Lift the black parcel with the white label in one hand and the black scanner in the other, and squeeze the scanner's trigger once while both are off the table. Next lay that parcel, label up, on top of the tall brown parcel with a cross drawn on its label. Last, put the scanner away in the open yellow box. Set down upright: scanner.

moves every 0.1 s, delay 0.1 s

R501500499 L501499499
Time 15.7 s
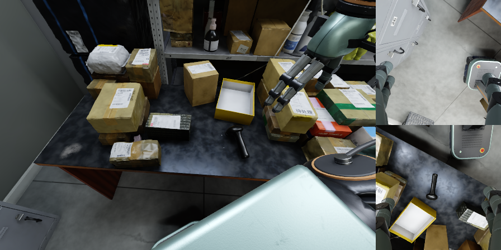C550 R560556320500600500410500456126t500425646i512574647m488574647e624533289 L305557257500600500590500544126t500575645i512426647m488426647e375515225

R501498499e500498500 L501497499
R501494499e500494500 L501493499e500495501
R501488499e500488500 L501488499e500489500
R501483499e500483500 L501483499e500483500
R501478499e500474496 L501478499e500480502
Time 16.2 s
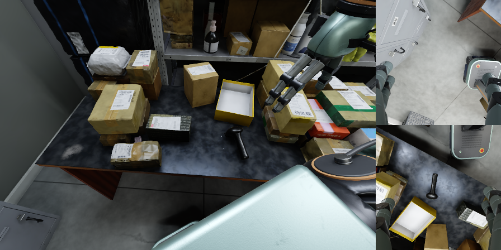C550 R560556320500600500410500456126t500425646i512574647m488574647e624533289 L305556257500600500590500544126t500575645i512426647m488426647e376516225

R501474499e499463488 L501473499e500480504
R500472499e498460485 L501472499e500480505
R500474499e498467491 L501474499e500480504
R501477499e500476498 L501476499e500479502
R501479499e500482503 L501479499e500479500
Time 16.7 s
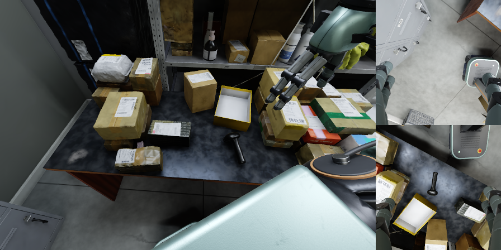C550 R560554320500600500410500456126t500425646i512574647m488574647e624528284 L305555257500600500590500544126t500575645i512426647m488426647e376516226

R501479499e501482503 L501478499e500478499
R501478499e500479501 L501477499e500478500
R501477499e500477500 L501476499e500478501
R501477499e500478500 L501477499e500478501
R501476499e499474497 L501476499e500478501
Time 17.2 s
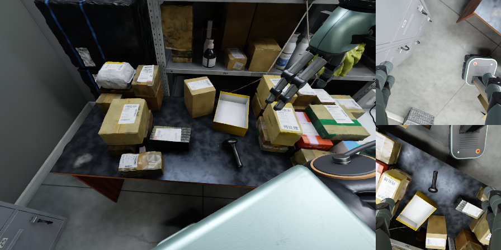C550 R560555320500600500410500456126t500425646i512574647m488574647e624529284 L305555257500600500590500544126t500575645i512426647m488426647e375517226

R501478499e500479501 L501478499e500478500
R501478499e500479501 L501478499e500478500
R501478499e500478501 L501477499e500478500
R501476499e499475498 L501475499e500478501
R501478499e500478501 L501477499e500478501
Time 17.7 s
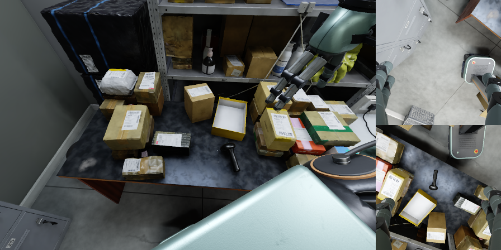C550 R560555320500600500410500456126t500425646i512574647m488574647e624529284 L304555257500600500590500544126t500575645i512426647m488426647e375516226

R501478499e500479501 L501477499e500478500
R501480499e501486506 L502480499e500478499
R501484499e502498516 L502483499e500477496
R501491499e501502514 L501490499e500486497
hold
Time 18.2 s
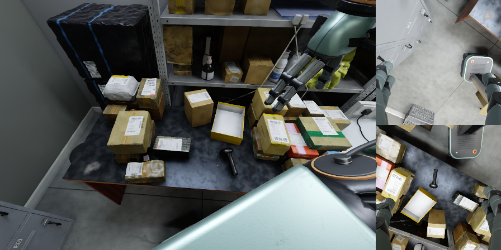C550 R560556320500600500410500456126t500425646i512574647m488574647e624532288 L305557257500600500590500544126t500575645i512426647m488426647e376516225

hold
L501499498
hold
hold
hold
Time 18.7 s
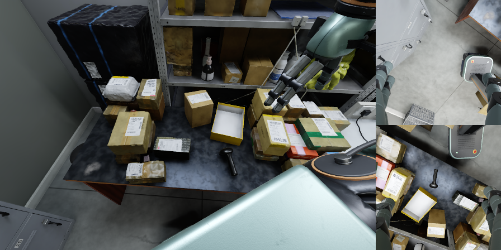C550 R560556320500600500410500456126t500425646i512574647m488574647e624533289 L305557257500600500590500544126t500575645i512426647m488426647e376515225

R500501501500499501500
R495504506499498503500
R489509512497496506500
R482515517495494509500
R476522522494492513500
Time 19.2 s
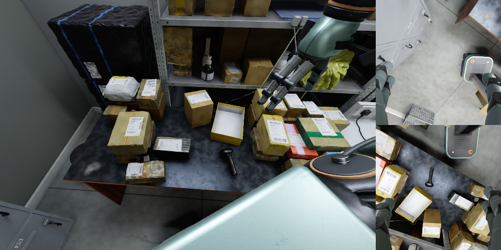C550 R556559324494600497413494452126t500425646i512574647m488574647e624534292 L305557257500600500590500544126t500575645i512426647m488426647e376515225

R473527525494492515500e494531530
R470533527493493517500e492534527
R469538526492495518500e492535524
R468543524492496519500e491543521
R470546522493498519500e490545515
